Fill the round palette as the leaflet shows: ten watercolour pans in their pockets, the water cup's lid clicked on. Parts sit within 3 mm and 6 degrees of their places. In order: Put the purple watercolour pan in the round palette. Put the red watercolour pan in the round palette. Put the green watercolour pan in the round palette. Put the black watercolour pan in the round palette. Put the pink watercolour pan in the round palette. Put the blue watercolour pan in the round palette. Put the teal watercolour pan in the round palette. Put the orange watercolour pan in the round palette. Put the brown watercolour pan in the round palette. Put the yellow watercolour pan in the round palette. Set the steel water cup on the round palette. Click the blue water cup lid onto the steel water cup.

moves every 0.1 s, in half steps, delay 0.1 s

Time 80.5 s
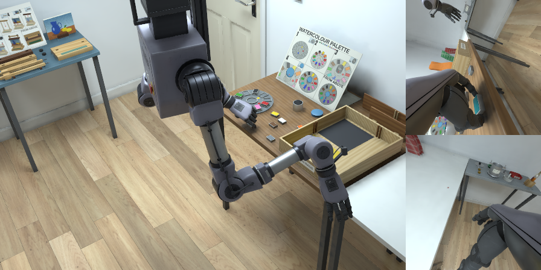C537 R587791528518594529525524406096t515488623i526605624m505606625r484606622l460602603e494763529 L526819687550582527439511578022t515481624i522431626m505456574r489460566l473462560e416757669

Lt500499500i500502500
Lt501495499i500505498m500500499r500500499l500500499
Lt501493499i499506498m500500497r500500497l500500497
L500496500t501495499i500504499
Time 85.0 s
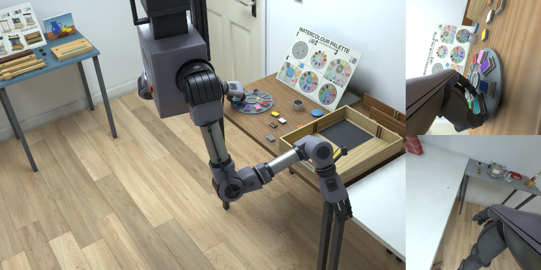C537 R587791528518594529525524406096t515488623i526605624m505606625r484606622l460602603e494763529 L513816737504582557401511491022t514481624i522431626m505456568r488459560l473461554e416754679

L500498500t501509500i501488500m500500503r500501503l500501502
L500486500t501509500i501487499m500500505r500501505l500501504
L501472497500502500500t500504500i501493500m500500505l500501504
L513468487502512499500t500499500i500499500r500500503l500500503
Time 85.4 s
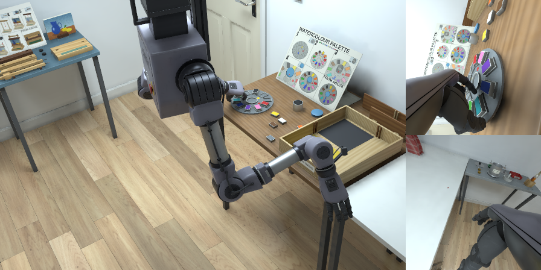C537 R587791528518594529525524406096t515488623i526605624m505606625r484606622l460602603e494763529 L513813736504582556401511491037t515489624i524419625m505456572r489460564l473462558e415753680

L527474474502522499500m500500502r500500502
L547480452499528498500l500500501
L564482438499534498500
L572486431502536499500
